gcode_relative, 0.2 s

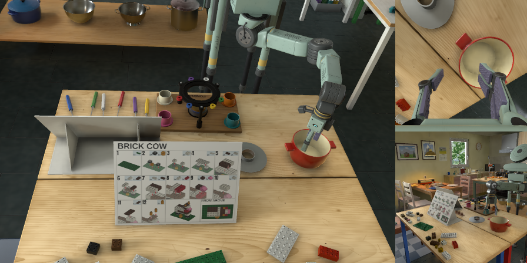R 837 136 149, -1 -1 -100, -76 65 0, 75. Base. Camera 1750 -464 1139, -69 12 -71, 8 99 9

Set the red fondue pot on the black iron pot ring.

G91 G1 X3.4 Y4.2 Z-22.5 A0.1 B0.2 C3.2 S75.1
